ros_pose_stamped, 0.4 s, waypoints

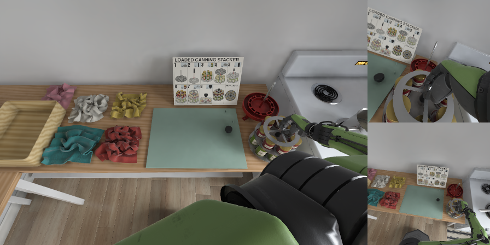R 287 -638 189, 22 14 -97, 82 -56 11, 16, tips 15 32 124, 23 61 125, 5 64 125, -10 43 56. Base. Head -25 57. Camera 113 -30 886, 49 -23 -84, -42 -91 0
pose: {position: {x: 0.2869, y: -0.6377, z: 0.1893}, orientation: {x: -0.873, y: -0.470, z: -0.132, w: 0.009}}
gripper: {position: 0.0155}
thumb: {thumb_x: 0.0145, thumb_y: 0.0321, thumb_z: 0.1239}
index: {index_x: 0.0232, index_y: 0.0611, index_z: 0.1251}
middle: {middle_x: 0.0055, middle_y: 0.0642, middle_z: 0.1248}
ring: {ring_x: -0.0100, ring_y: 0.0427, ring_z: 0.0563}
base: {forward: 0.0000, left: 0.0000, turn_left: 0.000}
head: {pan: -0.437, tilt: 0.996}

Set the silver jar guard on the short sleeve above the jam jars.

pose: {position: {x: 0.2866, y: -0.6380, z: 0.1881}, orientation: {x: -0.872, y: -0.471, z: -0.132, w: 0.009}}
gripper: {position: 0.0168}
thumb: {thumb_x: 0.0146, thumb_y: 0.0304, thumb_z: 0.1240}
index: {index_x: 0.0231, index_y: 0.0628, index_z: 0.1251}
middle: {middle_x: 0.0055, middle_y: 0.0659, middle_z: 0.1249}
ring: {ring_x: -0.0100, ring_y: 0.0427, ring_z: 0.0562}
base: {forward: 0.0000, left: 0.0000, turn_left: 0.001}
head: {pan: -0.428, tilt: 0.984}
